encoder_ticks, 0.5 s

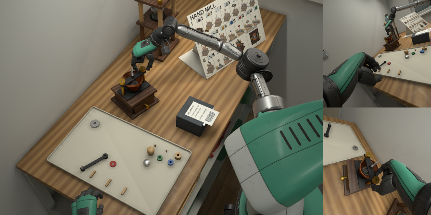R joints 113 75 -84 76 98 -70 -15, 587 -474 1015, 2 0 -100, 96 28 2, 17, tips 14 26 124, 17 70 126, 7 45 70, -10 42 62, -21 41 56. L joints 66 47 -43 94 114 -57 -35, 564 85 968, 1 -55 -83, -41 76 -51, 16, tips 15 -32 124, 21 -62 125, 4 -62 125, -13 -63 122, -28 -65 109. Torso joints 178. Base. Camera 256 473 2004, 16 -61 -78, -97 -25 -1
3332,2898,1097,2911,3167,1251,1875,17,14,26,124,17,70,126,7,45,70,-10,42,62,-21,41,56,2795,2588,1561,3114,3348,1396,1645,16,15,-32,124,21,-62,125,4,-62,125,-13,-63,122,-28,-65,109,178,0,0,2048

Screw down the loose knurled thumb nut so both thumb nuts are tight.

3332,2898,1097,2910,3167,1251,1875,0,6,44,123,25,53,123,7,45,69,-10,42,62,-22,41,56,2795,2588,1561,3115,3348,1397,1645,16,15,-31,124,21,-62,125,4,-63,125,-13,-63,122,-28,-64,109,178,0,0,2048
